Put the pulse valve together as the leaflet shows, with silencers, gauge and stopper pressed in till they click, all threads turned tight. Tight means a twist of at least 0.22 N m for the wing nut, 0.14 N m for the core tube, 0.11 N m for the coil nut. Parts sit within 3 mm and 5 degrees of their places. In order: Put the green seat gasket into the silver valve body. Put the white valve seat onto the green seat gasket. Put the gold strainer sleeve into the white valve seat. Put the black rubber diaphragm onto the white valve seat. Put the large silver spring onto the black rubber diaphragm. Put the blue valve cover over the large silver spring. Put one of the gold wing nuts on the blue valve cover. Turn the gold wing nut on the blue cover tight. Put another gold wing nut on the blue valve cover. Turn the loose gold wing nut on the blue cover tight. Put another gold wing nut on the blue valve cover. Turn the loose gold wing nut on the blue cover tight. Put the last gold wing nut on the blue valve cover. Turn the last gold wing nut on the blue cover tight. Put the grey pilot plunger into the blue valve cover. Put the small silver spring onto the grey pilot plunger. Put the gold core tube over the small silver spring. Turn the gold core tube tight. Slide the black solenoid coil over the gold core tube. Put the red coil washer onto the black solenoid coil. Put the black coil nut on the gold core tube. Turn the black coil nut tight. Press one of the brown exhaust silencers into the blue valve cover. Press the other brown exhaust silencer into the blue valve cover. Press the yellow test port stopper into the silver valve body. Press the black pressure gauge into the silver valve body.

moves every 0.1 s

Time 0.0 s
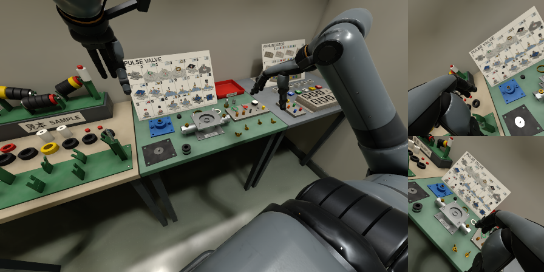C545 R554560363500600501445500583096t517487622i529606624m506607625r482607621e610573292 L447538345500600500555500416096t517513622i529394623m506393625r482393621e404514259 E467545

hold
B500500498
B500500492
B500500484
B500500475
R502500500 B500500467
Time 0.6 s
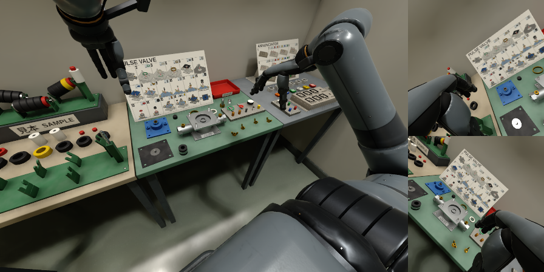C545 R554560363500600501445500584096t517487622i529606623m506607625r482607621e611573292 L447538345500600500555500416096t517513622i529394623m506393625r482393621e405514259 E467545

L502500500 B500500459
B500500453
R501500499 B500500447
B500500442
L501499500 B500500436
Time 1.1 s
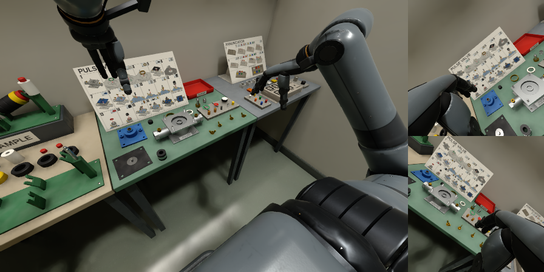C545 R554560363500600500445500584096t517487622i529606623m506607625r482607621e610573292 L447538345500600500555500416096t517513622i529394623m506393625r482393621e405514259 E467545

B500500431
L501500500 B500500425
B500500422
B500500420
R501500499 B500500418
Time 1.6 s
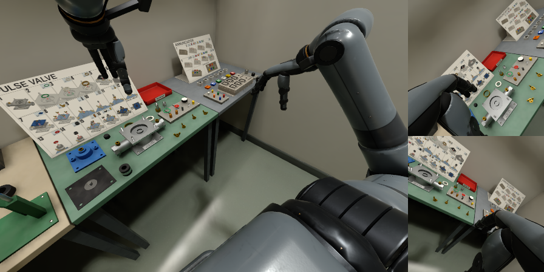C545 R554560363500600500445500584096t517487622i529606623m506607625r482607621e610573292 L447538345500600500555500416096t517513622i529394623m506393625r482393621e405514259 E467545

B500500416
B500500414
B500500415
B500500416
B500500418
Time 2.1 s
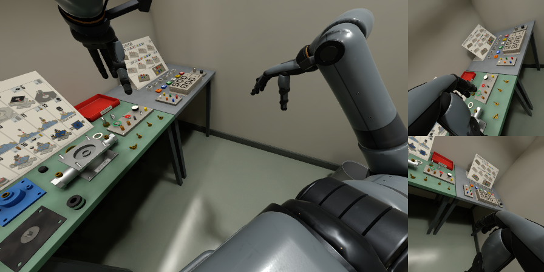C545 R554561363500600500445500584096t517487622i529606623m506607625r482607621e610574292 L447538345500600499555500416096t517513622i529394623m506393625r482393621e405514259 E467545

B500500420
B500500423
B500500427
B500500432
R499499500 B500500437
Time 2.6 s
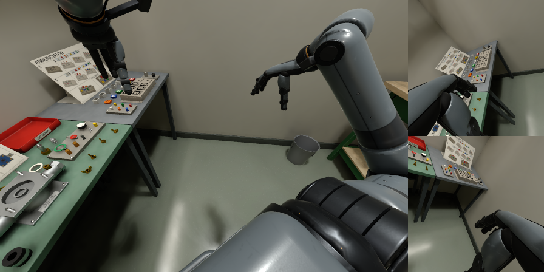C545 R554561363500600500445500584096t517487622i529606623m506607625r482607621e610574292 L447538345500600499555500416096t517513622i529394623m506393625r482393621e405514259 E467545

B500500443
B500500449
B500500456
R499500500 B500500464
L498500499 B500500471
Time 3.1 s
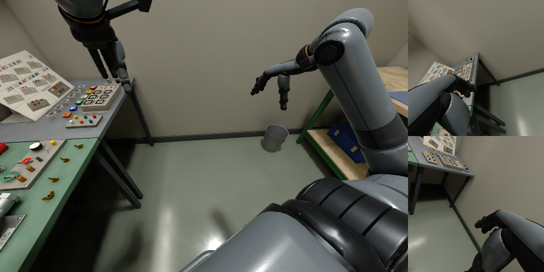C545 R554560363500600501445500584096t517487622i529606623m506607625r482607621e610573292 L447538345500600500555500416096t517513622i529394623m506393625r482393621e405514259 E467545

B500500479
B500500487
R498499500
B502500503
B505500513
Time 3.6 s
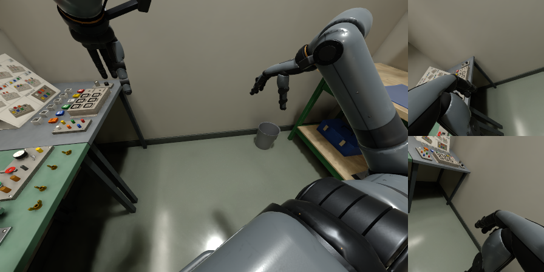C545 R554560363500600501445499583096t517487622i529606623m506607625r482607621e610573293 L447538345500600500555500416096t517513622i529394623m506393625r482393621e404514259 E467545

L498500500 B509500525
R498501501 B513500536
R497500501 B517501544
R497500501 L497501500 B520501552
B522501558
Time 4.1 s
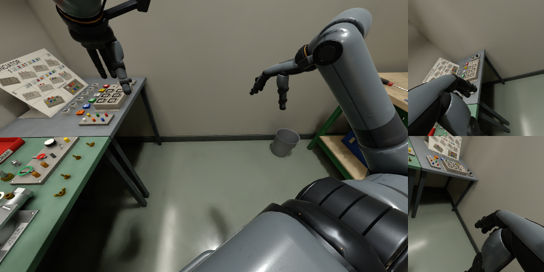C545 R553560363500600501445500583096t517487622i529606623m506607625r482607621e610573293 L447538345500600500555500416096t517513622i529394623m506393625r482393621e404514259 E467545

B525502565
B527502571
R498500500 L498500500 B529502575
B531502576
B532502581
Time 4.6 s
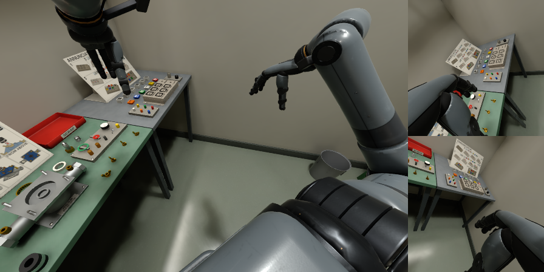C545 R553561363500600500445500584096t517487622i529606623m506607625r482607621e610573293 L446538345500600500555500416096t517513622i529394623m506393625r482393621e404514258 E467545

L498500500 B531503581
R499499499 B531503581
L499499498 B531503577
B530502573
B528502570
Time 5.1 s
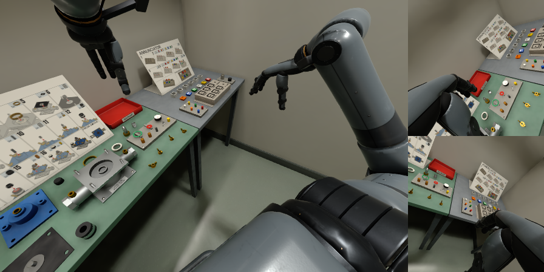C545 R553560363500600500445500583096t517487622i529606623m506607625r482607621e610573293 L446538345500600500555500416096t517513622i529394623m506393625r482393621e404514258 E467545

B525502565
B523502559
L501499498 B520502550
R501499498 B517501542
B513501533
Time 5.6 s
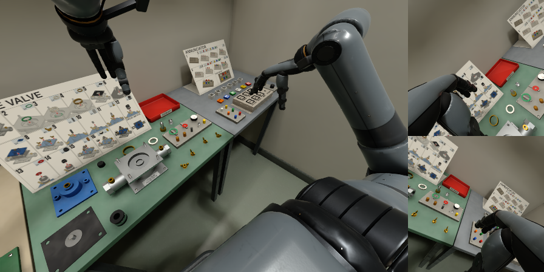C545 R553560363500600500445500584096t517487622i529606623m506607625r482607621e611573292 L446538345500600500555499416096t517513622i529394623m506393625r482393621e405514258 E467545

R503500499 B509501524
L502499499 B505501515
R502499498 L503499499
hold
hold
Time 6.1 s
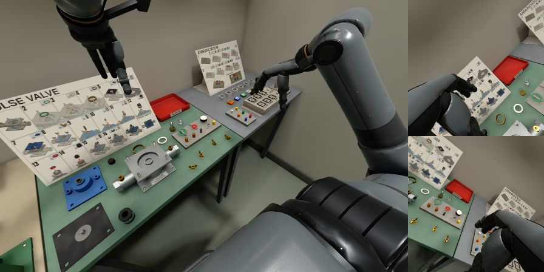C545 R554560363500600500445500584096t517487622i529606623m506607625r482607621e610573292 L447538345500600500555500416096t517513622i529394623m506393625r482393621e405514259 E467545

L500500500
hold
hold
hold
hold
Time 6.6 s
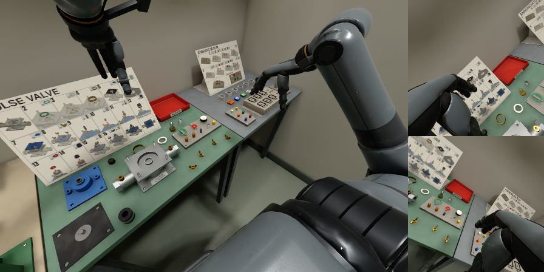C545 R554560363500600501445500584096t517487622i529606623m506607625r482607621e610573292 L447538345500600500555500416096t517513622i529394623m506393625r482393621e405514259 E467545

B500500500
E512500
E538500
E567500
E586500
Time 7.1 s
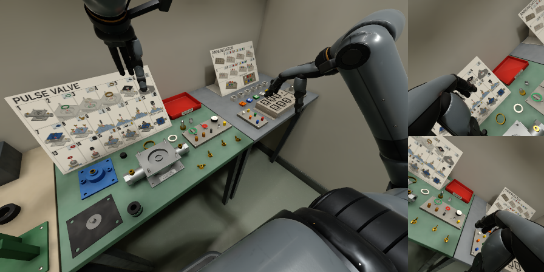C545 R569560356500600500456500590096t517487622i529606623m506607625r482607621e617573278 L461538351500600500544500410096t517513622i529394623m506393625r482393621e408514271 E475545

E583500
E559500
hold
hold
hold
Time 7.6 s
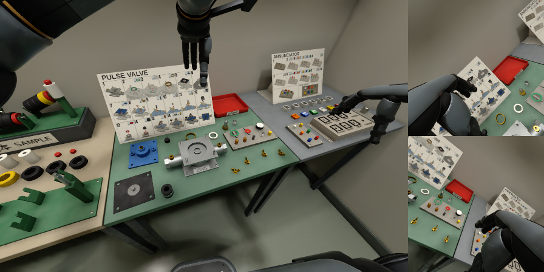C545 R603560330500600500484500599096t517487622i529606623m506607625r482607621e625573242 L498538358500600500516500401096t517513622i529394623m506393625r482393621e424514297 E492545

hold
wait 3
Rm500496500
Rm500476498r501485501
Rm500450481r504457493
Ri500499500m500444457r505438466
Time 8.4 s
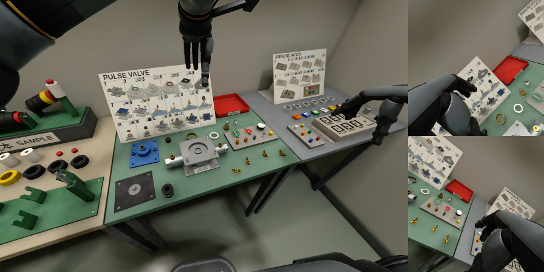C545 R603560330500600500485500599083t517487622i529606624m506569615r485577619e625573242 L498538358500600500515500401096t517513622i529394623m506393625r482393621e424514297 E492545

Rm500464457r503450449
Rm500486473r501476457
Rm500497491
Rm500499494r500499493
R499500500t500501500i499496501r500501496 L499500500
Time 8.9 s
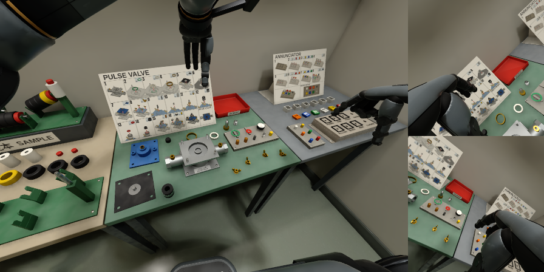C545 R603560330500600500485500599071t517487622i529605624m506544577r487539569e625573242 L498538358500600500515500401096t517513622i529394623m506393625r482393621e424514297 E492545

R493506506500498500500t500507502i499488502m500500497r500501497 L490504498500499500500
R484514515500496500500t500512502i498484499 L477508495500498500500
R474521523500495500500t500514501i499487496 L464512493500497500500
R468525527500494499500i499489490 L455515492500497500500
R466528530501492500500t500506500i499489486 L451517491500497500500
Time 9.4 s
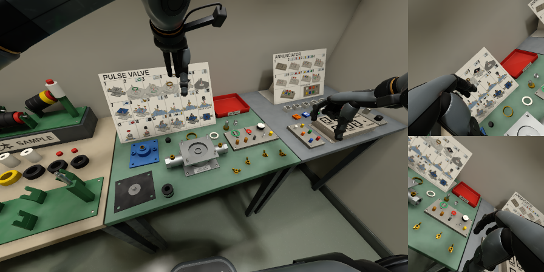C545 R591570340501600500476500597045t517502626i527583618m506544575r487540567e626571245 L482544354500600500519500402096t517513622i529394623m506393625r482393621e411517292 E492545

R466529531501492500500i499489489 L451518490500496500500
R467529531501492500500t500501496i499490493 L452518490499496500500
R466529531501492500500t500506492i499490498e503480521 L452517490499496500500
R465529531501493500500t500512484i499489499e501477526 L452517490499496500500
R465529531501493500500t500511486i499495500e499475530 L451517490500496500500
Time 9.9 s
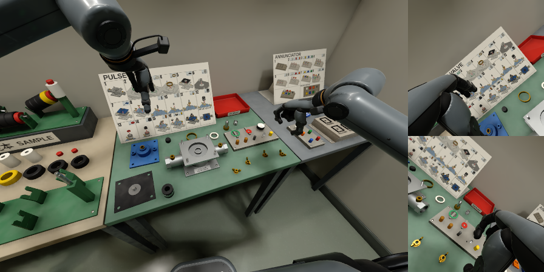C545 R573586356501600500462501593026t517513613i526566609m506544575r487540567e627561257 L456554349500600500527500404096t517513622i529394623m506393625r482393621e391523277 E492545

R466529531501492501500t500509491i499495500e495481535 L451517490500496500500
R467529531501492501500t500509497e491501537 L452517490500496500500
R467529532501492501500t500512499 L452518490499496500500
R465530532501492501500t500503500 L452518490499497500500
R464530532501492500500t501505498i500492497m500500498r500500498 L452517491500497500500
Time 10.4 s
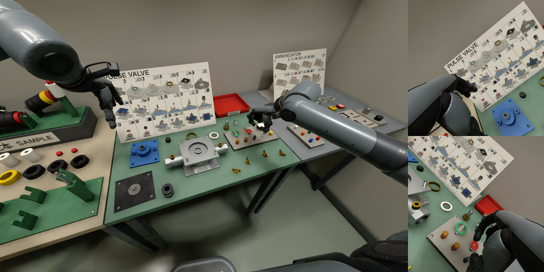C545 R555602373500600500449501586012t517525608i525563609m506544575r487540567e621563277 L430563343500600500533500406096t517513622i529394623m506393625r482393621e379526255 E492545

R463530531501492500500t500499500i500500501m500499500r500500499 L451517491500496500500
R464528530501492500500t500503500i500501501m500500501 L452517490500496500500
R466528529501493500500i500503501m500500501r500500501 L454517490500496500500
R471525526501494500500t501507498i500494497m500500498r500500499 L460514492500497501500
R476520521501495500500t500503500i500501500m500500499r500500501 L468511494500497500500
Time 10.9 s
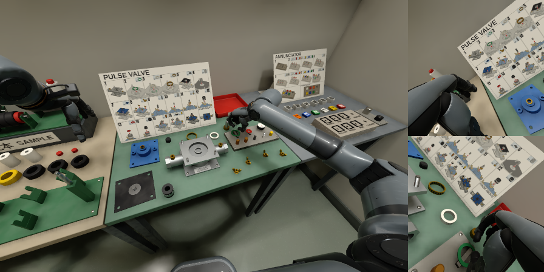C545 R538616388501600500439501579005t518530607i525559608m506544574r487540566e605576295 L406572338500600500539500408096t517513622i529394623m506393625r482393621e377525236 E492545

R486512513501496500500m500500501 L481507496
R495504505t499499501m500500501r500500501 L493502498
R500500500
hold
hold
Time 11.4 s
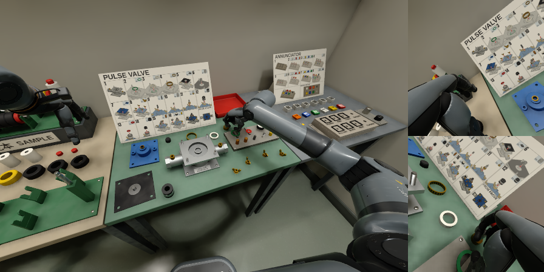C545 R535618390501600501437500577007t517530607i525563609m506544575r487540567e601578298 L402573337500600500540500408096t517513622i529394623m506393625r482393621e377525232 E492545

hold
R500507501500501501500
R501513502
R501515501
R500512500
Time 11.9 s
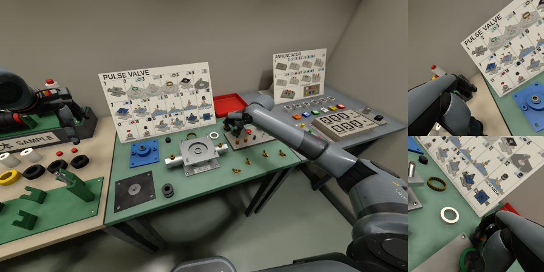C545 R535623391500600501437499578007t517529607i525563609m506544575r487540567e601580297 L403573337500600500540500408096t517513622i529394623m506393625r482393621e377525232 E492545

R500507500
hold
hold
Rt500504500i500497500
Rt500506500i499495500
hold
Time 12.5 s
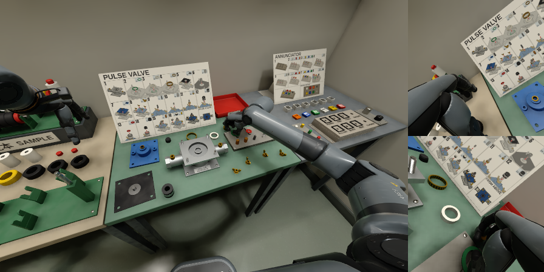C545 R536624391500600501437499578003t517532608i525561609m506544575r487540567e601581297 L403573337500600500540500408096t517513622i529394623m506393625r482393621e377525232 E492545

Ri499495500
Rt500502500i499495500
Ri499495500
Rt500503500i499495500
Rt500504500i500496500
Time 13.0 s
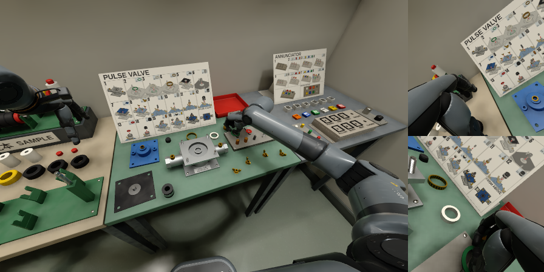C545 R536624391500600501437499578000t517536608i525554609m506544575r487540567e601581297 L403573337500600500540500408096t517513622i529394623m506393625r482393621e377525232 E492545

Rt500500499i500499499
Rt501502498i500497497m500500498r500500498
Rt501503497i500496496m500500497r500500497
Rt501504498m500500497
Ri500496498m500500497r500500497
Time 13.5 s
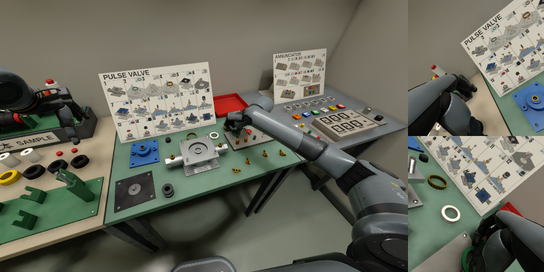C545 R536624391500600501437499578000t517536607i524553609m506544572r487540564e601581297 L403573337500600500540500408096t517513622i529394623m506393625r482393621e377525232 E492545

Rm500500497r500500497
R500497500m500500497
R499494499500499501500m500500497r500500497
R494488495500497501500
R487482489500494502500m500500497r500501498
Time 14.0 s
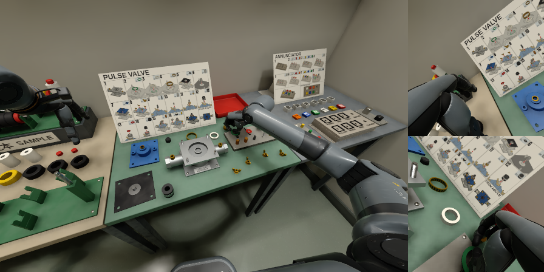C545 R535621390499600501436499577000t517536607i524553609m506544568r487540560e601580297 L403573337500600500540500408096t517513622i529394623m506393625r482393621e377525232 E492545

R478477482500490503500
R471476476500488504500
R468476473500487505500m500501499r500501499
R467475472500486505500
R466476471500486505500
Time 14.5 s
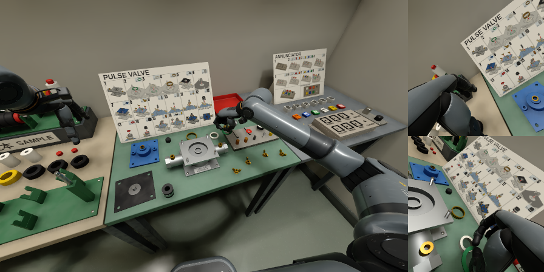C545 R520609377492600500421493561000t517536607i524553609m506545565r487542559e602578297 L403573337500600500540500408096t517513622i529394623m506393625r482393621e377525232 E492545

R465476471500486505500
R465477472500486505500
R465479471500486504500
R464486470500487504500
R464494470499487505500
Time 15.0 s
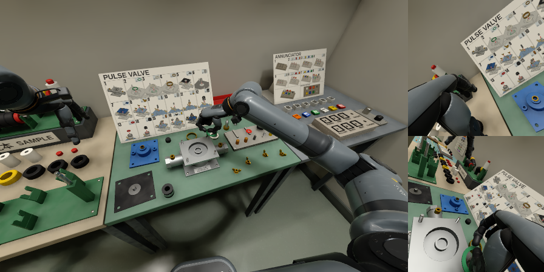C545 R501598361485599498409486539000t517536607i524553609m506545565r487542558e598578300 L403573337500600500540500408096t517513622i529394623m506393625r482393621e377525232 E492545

R469511474499487505500
R476525481500488504500
R483530487500490504500
R490525491500492503500
R495514495
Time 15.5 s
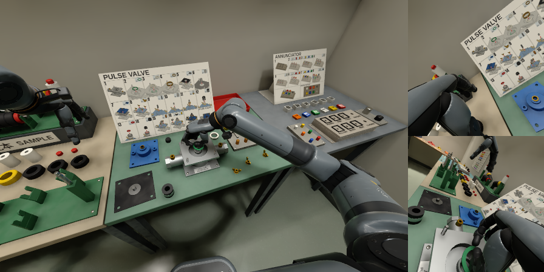C545 R489608351478597494404480519000t517536607i524553609m506545565r487542558e593585300 L403573337500600500540500408096t517513622i529394623m506393625r482393621e377525232 E492545

hold
R500500500500500500500
hold
hold
R501501500
R502503500
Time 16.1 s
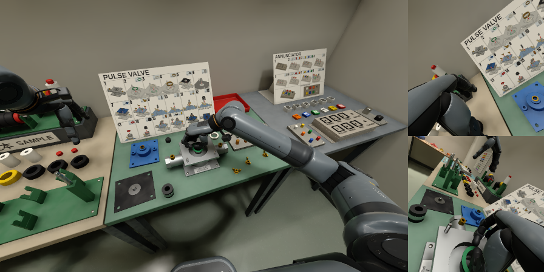C545 R488610350478597493404480518000t517536607i524553609m506545565r487542558e593586300 L403573337500600500540500408096t517513622i529394623m506393625r482393621e377525232 E492545

R503504500
R503504500
R502504500
R500504500
R499504500
